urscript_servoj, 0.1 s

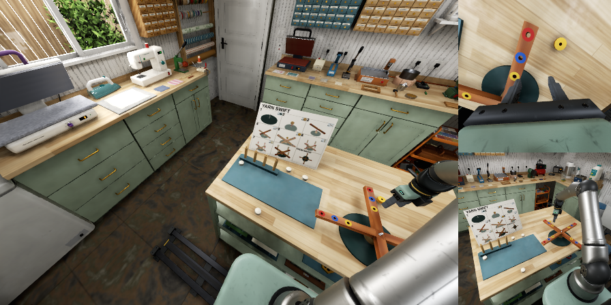R joints 27 43 2 82 -2 55 -58, 583 -263 117, -1 0 -100, 56 -83 0, 56. Torso joints 586. Base. Camera 2 190 727, 59 34 -73, 50 -87 0
servoj([0.4772, 0.7573, 0.0421, 1.4273, -0.0407, 0.9627, -1.0178])
rq_move(126)
set_torso([0.586])
set_base([0.000, 0.000, 0.0000])

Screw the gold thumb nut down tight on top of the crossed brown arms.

servoj([0.4874, 0.8572, 0.0791, 1.2578, -0.0672, 1.0290, -1.1351])
